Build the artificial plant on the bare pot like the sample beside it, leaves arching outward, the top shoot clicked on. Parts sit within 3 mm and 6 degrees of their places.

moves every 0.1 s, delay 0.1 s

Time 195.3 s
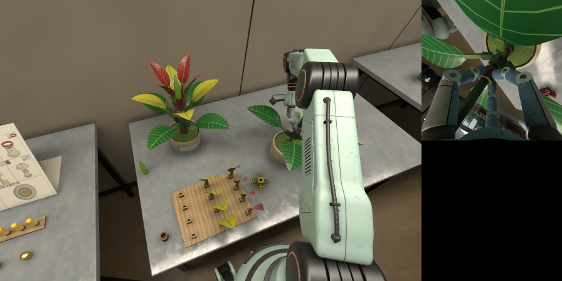C552 R588652382518583447568528568020t500478646i508505642m481512646e560567337 E480553

R500507500t500503499i501500500m503496499
Rt500499500i501500500m499501500
R500503501t500497500i503501500m498502500
Rt500495500i505503501m496503500
R499501501t500493500i512507503m494503500
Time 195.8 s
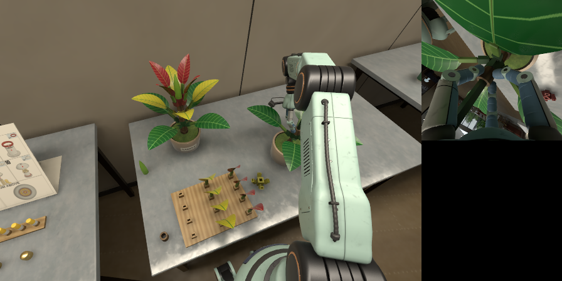C552 R588654383518583447568528568026t500475647i510506642m479513647e560568338 E480553

Rt500495500i513507504m496502500
Rt500498500i511506504m498500500
Ri507504502
hold
hold
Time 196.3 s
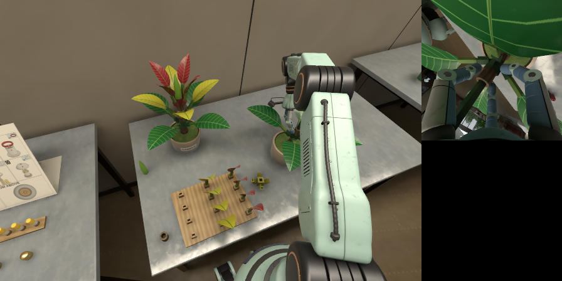C552 R587654383518583447568528568042t500470647i524514646m475515647e560568338 E480553

R498490507
R494479514501502499500t500498500i503502501m498501500
R489471519508509493500
R485468519516517488500t500496500i505503500m496502500
R480469514521524485500
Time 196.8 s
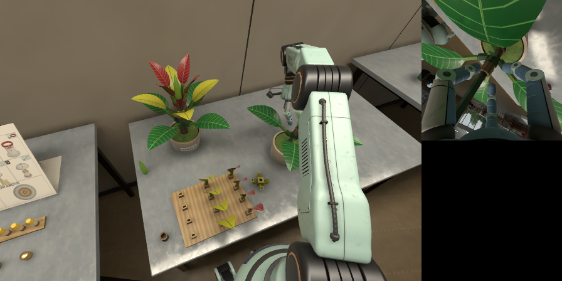C552 R583643390520587455578514561047t500468647i527516647m473516647e557564336 E480553

R476475506523528484500t500496500i504502500m496502500
R472484494522530485500
R469492482520531489500i502501500
R466501469517530492500t500499500
R465509459513528494500t500499500m499501500
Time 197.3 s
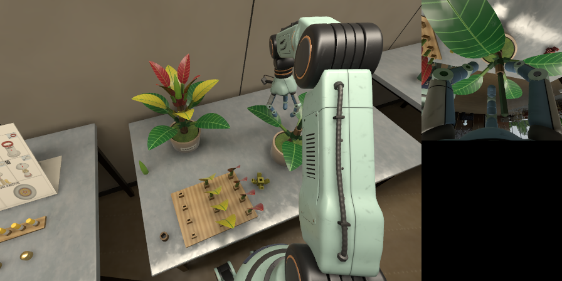C552 R568636385524594478597477508055t500464647i531518647m469518647e547538322 E480553

R466516452509525496500
R468521451506523498500
R470526452505523498500
R473530455505523498500
R478539461506524498500
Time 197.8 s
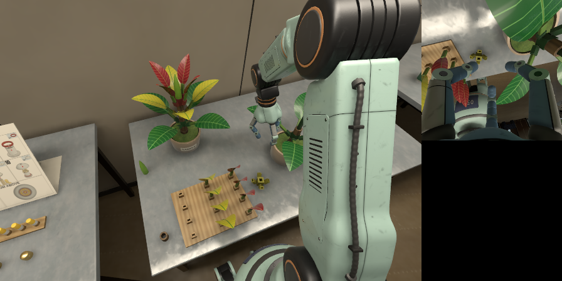C552 R551649360521596481589473462057t500463647i531518646m469518647e539527311 E480553

R484547469506525498500
R493553480505522499500
R499554488504517500500
R503548492502511500500
R504538493501506500500
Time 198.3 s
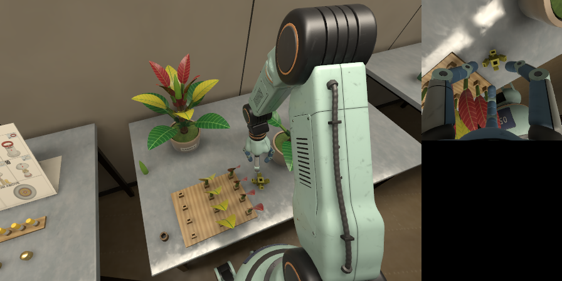C552 R547675349517597482569475432057t500463647i531518646m468518647e537537321 E480553

R504525496
R502514498501501500500
R501507499
hold
hold
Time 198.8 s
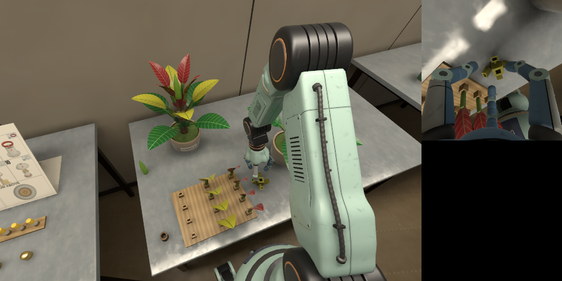C552 R548683348517597482567476430057t500463647i531518646m468518647e538543325 E480553

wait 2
R500508496500499500500
R501517493500498500500
R502520494
R502517496m501499500
R502514497t500504499i495497499m505497499
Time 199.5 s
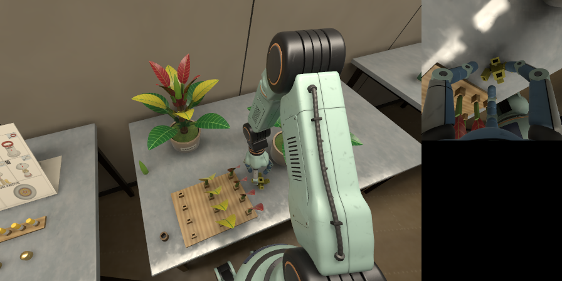C552 R549690345517597483568476431057t500463647i531518646m468518647e537548329 E480553

R502510498t500505500i496498500m504497500
R502505499t500512500i490494500m510494500
Rt500511500i491495500m510494500
R501500499t500511500i490494500m510495500
R501499498t500500499i498499499m503499498
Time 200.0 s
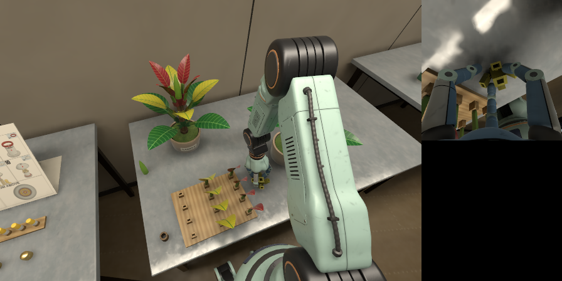C552 R549693345517597483568476431037t500475646i524513647m477513647e538550330 E480553

Rt500501498i493497496m507497496
R501500499t500504496i488495493m512495493
Rt500506497i488495494
Rt500507498i487495495m514495495
Rm513496496
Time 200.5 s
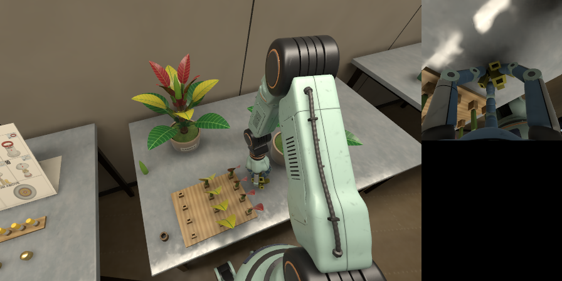C552 R550693344517597483568476431028t500481643i522509644m478509645e538549330 E480553

hold
hold
hold
hold
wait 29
R499487501
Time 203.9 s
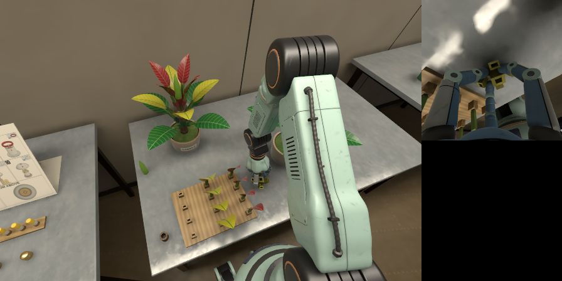C552 R550693344517597483568476431025t500485642i522508645m479507645e538549330 E480553

R497472504
R494459508500499499500
R492450512500498499500
R491442516499498499500
R492439518499498498500
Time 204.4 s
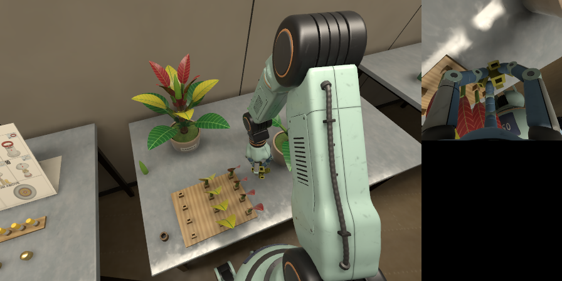C552 R547670349518597483570475433025t500485642i522508645m479507645e537533318 E480553

R496438519499497498500i487498496
R501437520499496498500
R510439521499495499500
R518442522499494500500
R527445522500493500500
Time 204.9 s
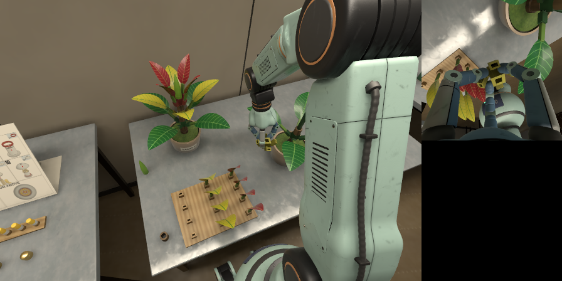C552 R550636360522596484574473439025t500485642i522508645m479507645e539521304 E480553

R535449522500492500500
R542454521499492500500
R546459520499492501500
R548462520500491501500
R548465519500491501500
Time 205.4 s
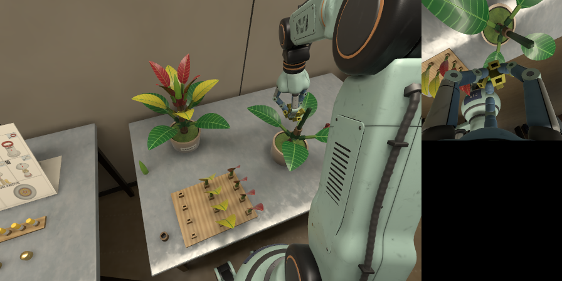C552 R572612372522597488584475451025t500485642i522508645m479507645e548518300 E480553

R541478516500493501500
R533491513500494500500
R520502508
R508509503
R501508501
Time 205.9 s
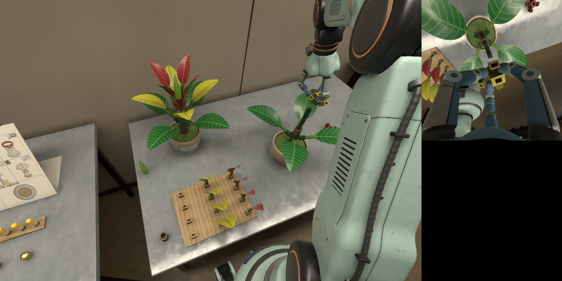C552 R587607377522597489588476459025t500485642i522508645m479507645e553521304 E480553

hold
hold
hold
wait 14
R498509504500499497500
R497518508499498494500
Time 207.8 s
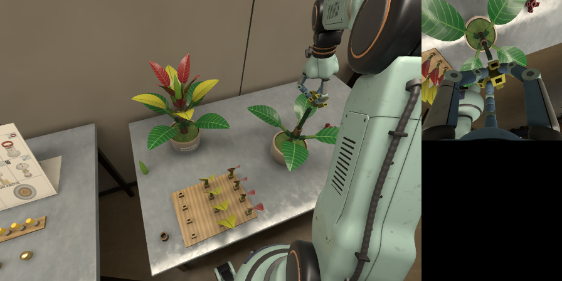C552 R587608378523597490588475459025t500485642i522508645m479507645e553521305 E480553

R497520507499498494500
R498517504
R500514501500500499500
R501512499500500499500
R500511500
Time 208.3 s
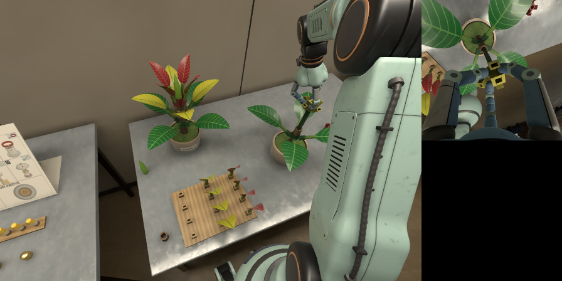C552 R586618380529595489587469461025t500485642i522508645m479507645e552525309 E480553

R499509500
R500505500
hold
R500500500
hold
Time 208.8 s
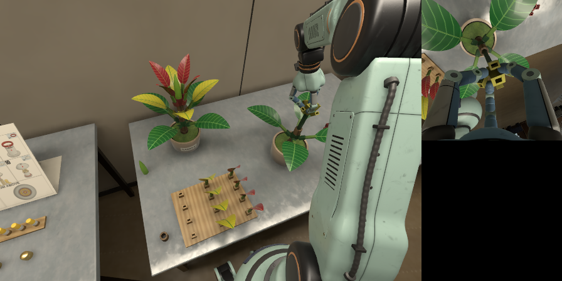C552 R586621380530595489587468461025t500485642i522508645m479507645e552525310 E480553

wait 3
R500513500
R500527500
R500535500
R500536500
R500533500
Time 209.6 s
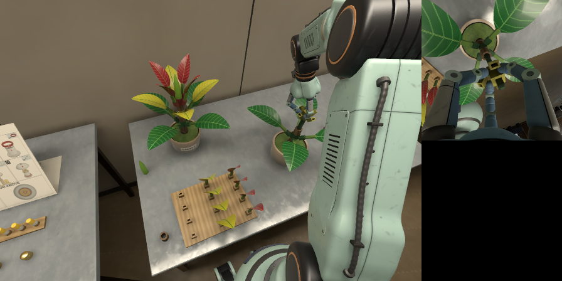C552 R586632380530595489586468461025t500485642i522508645m479507645e553530315 E480553

R500529500
R500521500
R500513500i488497496m511497496
R499506500t500495502i493500498m507500498
Rt500487503i501504500m498505500
